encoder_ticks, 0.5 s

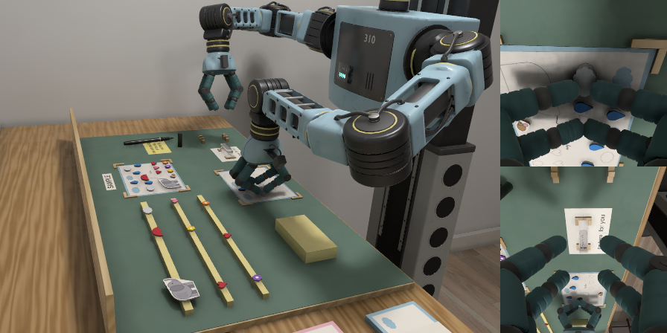R joints 104 92 -99 133 -76 84 40, 337 -278 132, -1 26 -97, -100 0 0, 28, tips 19 -22 131, 19 22 131, -19 22 131, -19 -22 131. L joints 67 28 -85 117 -111 87 88, 349 16 14, 0 -10 -100, 100 2 0, 7, tips 19 12 109, 19 -11 109, -19 -7 108, -19 7 108. Torso joints 635. Base. Camera 737 875 451, -36 -85 -37, -93 37 5
3236,3097,916,3561,1187,3007,2508,28,19,-22,131,19,22,131,-19,22,131,-19,-22,131,2813,2371,1076,3378,789,3043,3052,7,19,12,109,19,-11,109,-19,-7,108,-19,7,108,635,0,0,2048

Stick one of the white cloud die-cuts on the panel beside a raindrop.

3236,3097,916,3560,1188,3007,2508,28,19,-23,132,19,22,131,-19,22,131,-19,-22,131,2810,2370,1074,3377,786,3041,3052,5,19,12,109,19,-11,109,-19,-7,108,-19,7,108,635,0,0,2048
